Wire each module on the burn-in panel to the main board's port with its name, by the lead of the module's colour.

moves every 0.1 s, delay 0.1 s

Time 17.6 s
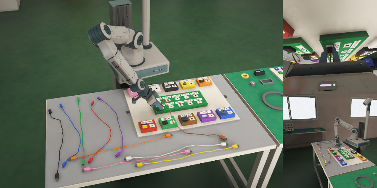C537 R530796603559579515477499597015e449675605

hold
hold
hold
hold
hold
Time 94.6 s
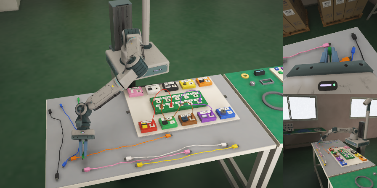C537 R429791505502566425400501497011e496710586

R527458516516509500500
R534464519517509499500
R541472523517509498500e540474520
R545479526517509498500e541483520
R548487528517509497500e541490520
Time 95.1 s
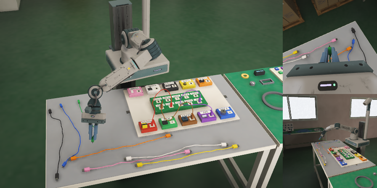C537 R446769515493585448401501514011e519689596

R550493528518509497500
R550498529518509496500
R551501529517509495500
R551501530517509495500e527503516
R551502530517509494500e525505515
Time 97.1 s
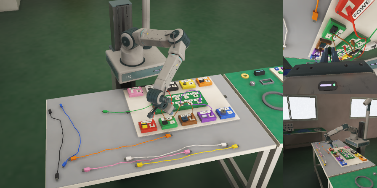C537 R543783572543579543429500571011e550694615

R504523502
R501512500
R500504500
hold
hold
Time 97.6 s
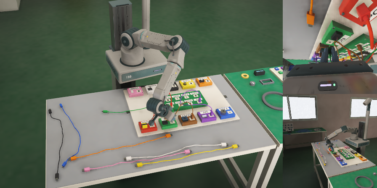C537 R545791573546577544431500573011e550698614

hold
hold
hold
hold
hold
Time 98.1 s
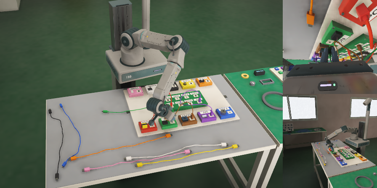C537 R545791573546577544431500572011e550698614

R499505500501500500500
R498509500502500501500e501511497
R498510500
R499507500
R500505501
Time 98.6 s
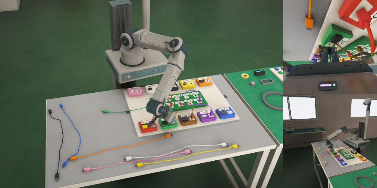C537 R544794573545577546431498572011e550701612

R500505500
hold
hold
R501503501
hold
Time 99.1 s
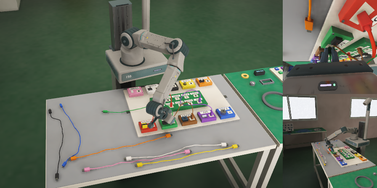C537 R544795573546576545431498572011e550702612

R501503501
R501506501
R501510501
R501512501
R501513501
hold
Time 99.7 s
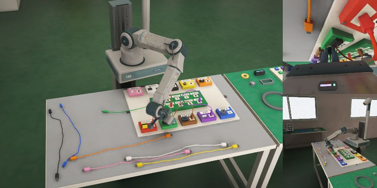C537 R544796573546576546431498572011e550703611

hold
R501505501
R501500501
R501498501
hold
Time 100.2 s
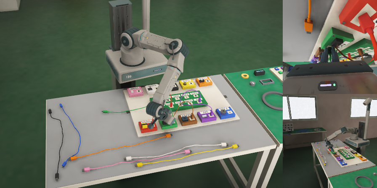C537 R544796573545577545431498572011e550702612

hold
R500500500
hold
R500500500500500500500
hold
R500500500500500500514
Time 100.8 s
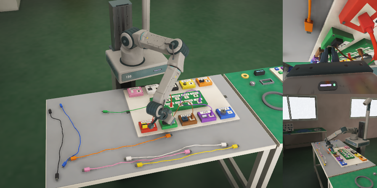C537 R544796573545577545431498572011e550702612

hold
hold
hold
R497497499
R492488495
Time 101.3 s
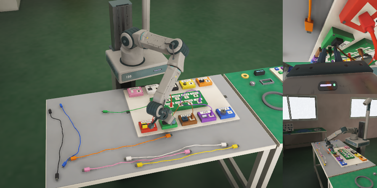C537 R544796573545577545431498572024e550702612

R484478490
R474468486499501501500
R468465487497503503500
R467469492493506508500e499477508
R469476498490508511500e509479517
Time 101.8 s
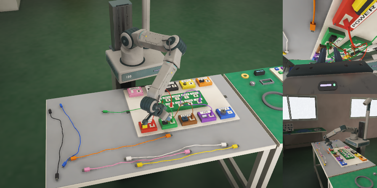C537 R533783567544580541433498575025e545692611

R471481502489509513500e514482521
R469484504490509514500
R468487506490509514500
R468489509491509515500
R468491512491509515500
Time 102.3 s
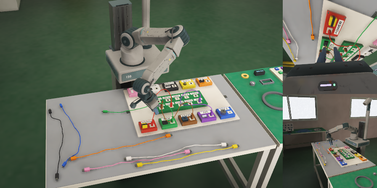C537 R517774569529594519447499585025e552684622

R469493514492509515500e518500523
R469495515492509515500e519506522
R469496516493509516500
R469497517493509516500
R470499518494509517500
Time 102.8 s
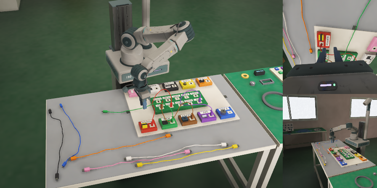C537 R501770576504600502461499592025e561686633

R470500519495509517500
R471501519495509517500e519525518
R470502519495510517500e518529516
R471503518496510517500e516532514
R471505518497509517500e513533512
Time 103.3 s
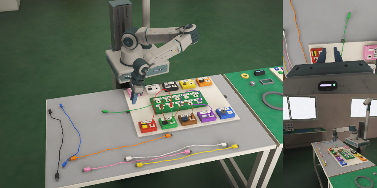C537 R487770585477597494476500597025e569695640

R471507518497509517500e512539511
R471508517498509517500
R471510516498509517500
R472514516499509518500
R474517515499509518500
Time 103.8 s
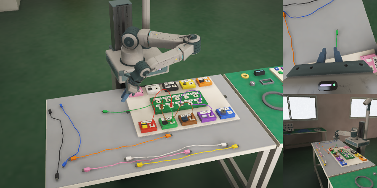C537 R470775595445584497494500600025e575719646

R476519513500509517500
R477523511501509516500e495555506
R479527509501508515500e494547505
R483528507501506512500e494530501
R489524503
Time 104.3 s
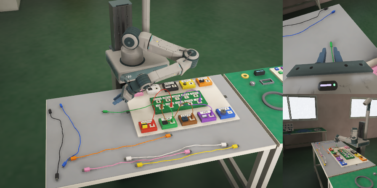C537 R458786601424564507509500600025e573743649

R493518502500501502500
R497509501
hold
hold
R490505501500499500500e498491488
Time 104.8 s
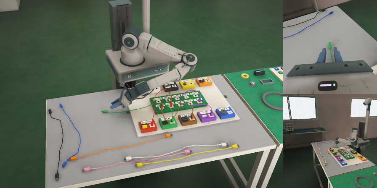C537 R456792602421561509511500599025e572746648

R480511502500498500500e495486477
R474520502501496500500
R476525502501495500500
R485522502500497500500
R493515501
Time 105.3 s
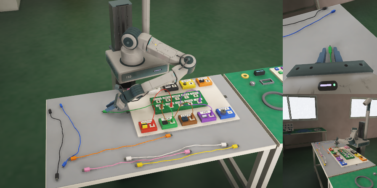C537 R446801603421561505506499600025e568745638

R499507500
hold
hold
R500500499500500500475
hold
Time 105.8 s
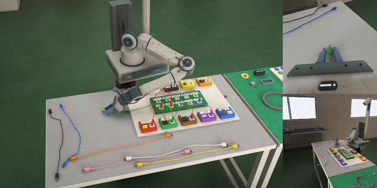C537 R445804603421561505506500600025e568746638

hold
hold
hold
hold
R503489499
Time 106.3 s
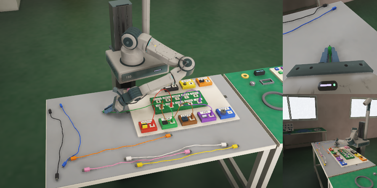C537 R445804602421561505506500600011e568746638

R507477497500499499500
R513464494500496496500e509466502
R518457493500493492500e511451503
R521456492500490488500e508438501
R523459492501488486500
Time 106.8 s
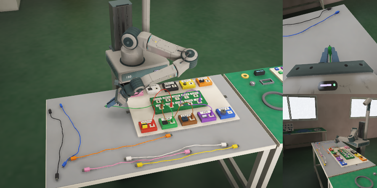C537 R452786599428569498496500600011e572726639

R526462492501488486500
R529465493502488486500
R533468493503487485500e498445517
R535471493504487485500
R539475494504487486500
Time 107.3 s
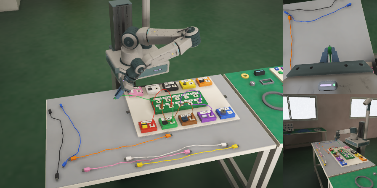C537 R466770596448585487476500597011e571700643

R542479496505487486500
R544484498505487486500
R545488499506487486500e493470521
R546492502507487486500e493475519
R547496504508488487500
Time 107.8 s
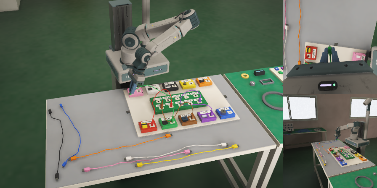C537 R489761595474596487454500589011e568679656

R547499507508488487500
R547500509508487487500
R546500512509487487500e492481513
R546500514510487488500
R545501516510487489500
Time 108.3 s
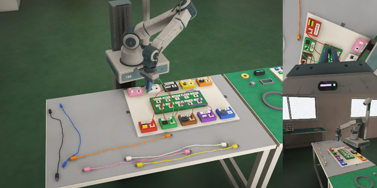C537 R515760600499600500433500574011e564667665

R544502519511487489500
R543503521511487489500e494491505
R542505522512488490500e497495503
R541509523512488491500e499498500
R539512525512487491500e499500496
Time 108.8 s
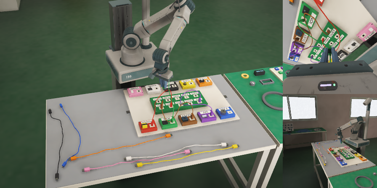C537 R537763611514597522418499557011e561663668

R536517525513487491500e503506492
R534522525513487492500e506512488
R530529522513487493500e511520483
R525534520513488494500e513527479
R518539515512489495500e514533475
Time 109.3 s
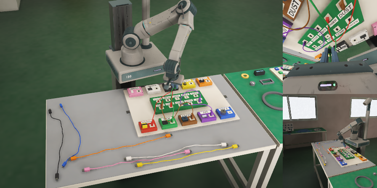C537 R554775623519586547407500536011e565671661

R512539510510491496500e512534476
R506533506506495498500
R502523503
R500512501500500500500
hold
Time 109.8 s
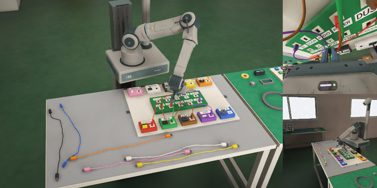C537 R557790626517580557404500528011e569683654

R499500499
hold
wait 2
R498502500500500498500
R497505500499500496500
R498506500
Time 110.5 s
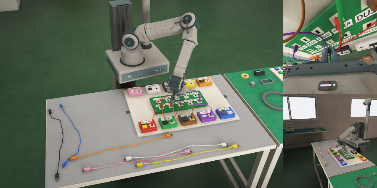C537 R557791626518580557404502528011e569683652

R499505500
R500505500
R500506500
R500506500
R500505500
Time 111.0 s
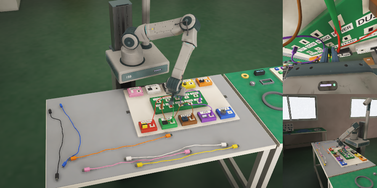C537 R557794626520580556404504528011e569685651

R500504500
hold
hold
hold
R500504500
R500507500
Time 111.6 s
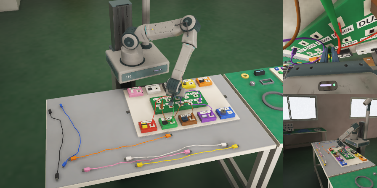C537 R556795626520580557404504528011e569686650

R500508500
R500508500
R500508500e504508502
R500509500499500500500
hold
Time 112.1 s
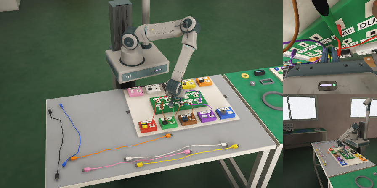C537 R556796626521579558404504529011e570688649

hold
hold
R500504501
R500499501
hold
hold
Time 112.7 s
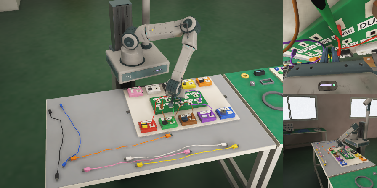C537 R556796626520580557404504528011e570687651

R500499500
hold
R500499500500500500514
hold
hold
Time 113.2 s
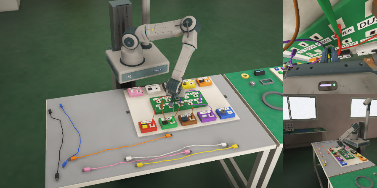C537 R557795626520580556404504528025e570686651

hold
R499498499
R497491493
R494482484
R488472473499500500500
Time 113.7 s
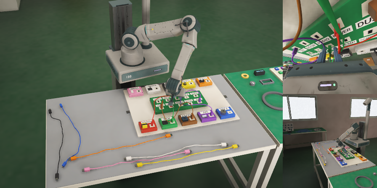C537 R556793624520580556404504528025e569685650

R482466464498500501500e488485487
R476466460494500502500e488485490
R471470458489500503500e489485494
R466475458487500504500e490486494
R462480458486500505500e490490491
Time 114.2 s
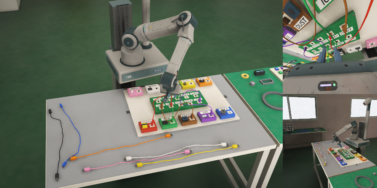C537 R543776603517588545404504528025e562676644

R458486459486500505500e491494488
R456489460486500505500e491497486
R453493462486500505500e490499482
R452497462486500505500e489501481
R450499464486500504500e488502479
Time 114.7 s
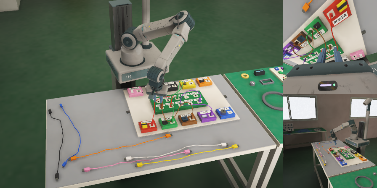C537 R519771583509597522404503527025e557674636

R450499464486500504500e487503478
R449499465486500505500e487503478
R449500466485500505500e485503478
R449500466485501505500e482502477
R449499467486501505500e480502476
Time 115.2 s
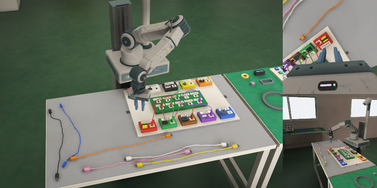C537 R493770565501600497404502527025e549676624

R448499467486500505500e478502476
R448499468485500505500e475503475
R448499468485500504500e473503475
R448499469486501504500e472504475
R447500469486501505500e470505476
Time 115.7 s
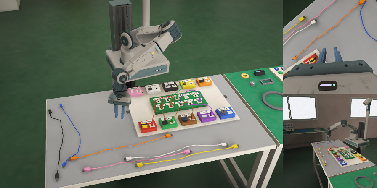C537 R466770548494596473404501527025e536678611

R447500470485500505500e469506477
R447499471485500505500e467508477
R447499471486500504500e466511477
R448502471486500504500e465515477
R448505471485501504500e464520477
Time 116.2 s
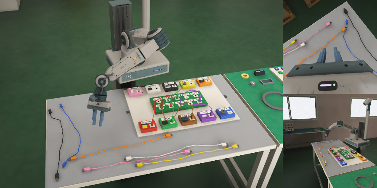C537 R439770533486585450404500527025e518683599

R449510471485501504500e464526477
R450514471485500504500e464532478
R455522471486500504500e465538480
R459529473486500504500e467546482
R469536477487500504500
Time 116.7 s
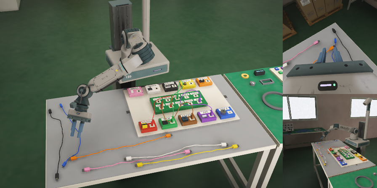C537 R414779519480569431404500528025e499700588

R478538481490500503500
R489532486494500501500
R496523491497500500500
R499512496
R501505498
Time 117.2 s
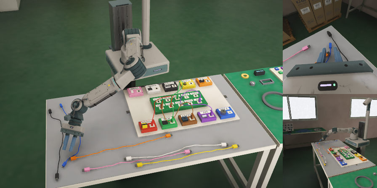C537 R407793512478562425404500528025e492715585

hold
hold
hold
hold
R498503494500501500497
R496506486
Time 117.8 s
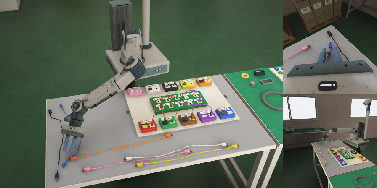C537 R407794511478562425404500529022e492716585

R494511481500502500500
R493514480500503500500
R494519482500504500500
R495520486500503500500
R497517492
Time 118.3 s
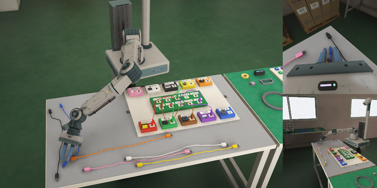C537 R404802502474562426406500533022e486723585

R499510496
R500505499
hold
hold
R500500501500500500478
hold
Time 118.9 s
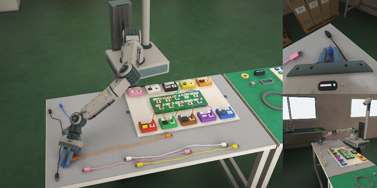C537 R404805501474562426406500533022e484725585

R500500500
hold
hold
hold
R500488501
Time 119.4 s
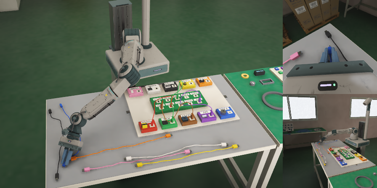C537 R404805501474562426406500533011e484725585

R501475501
R505460503503500499500
R508452506506500498500
R514448510508500497500
R520451515509500497500e519451508
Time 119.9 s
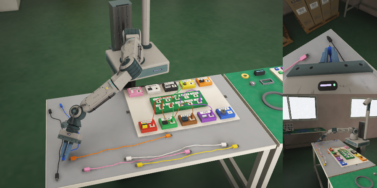C537 R406788503475566429406500533011e489707586

R527457520510500497500e525455511
R533464525511499496500e528458514
R538472529512499496500e532463516
R542480532512500496500e535468517
R545488534511500496500e536473518
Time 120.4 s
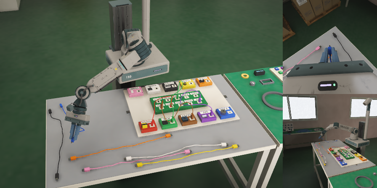C537 R421769515480579442405500533011e504686593

R547494535511500496500e536478519
R547499536512499496500e535483520
R548501536512499496500e534485521
R547501536511500496500e533486522
R547501535511500496500e533489522
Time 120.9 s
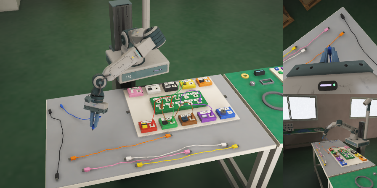C537 R445766533486590458405500532011e522676604

R548501535512499496500e532491523
R548502536512499496500e531492524
R548501536512499496500e530492526
R548501536512500496500e529494526
R547501535511500496500e528495527
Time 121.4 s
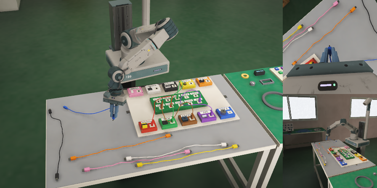C537 R470766552493597477405500531011e538671617

R547501536511499496500
R547501536511499496500
R547501536512499497500
R547501536512500497500e522498529
R548501535512500496500e520499528
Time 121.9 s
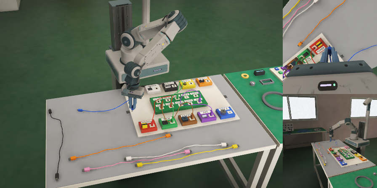C537 R494767570498600496405500530011e550669632

R547501536511500496500e517498528
R547500535511499496500e515497528
R547500536511499496500e513497527
R547501536511499496500e511497526
R546501536511500496500e509497525
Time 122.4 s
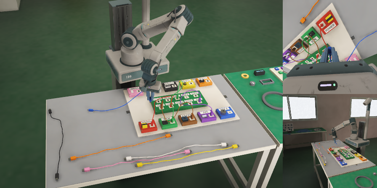C537 R518767589505599516405500530011e558667647

R546500535511500496500e508497524
R547500535512499496500e507498523
R547500535512499496500e506498521
R546502535511500497500e506500519
R546504535511500497500e506501517
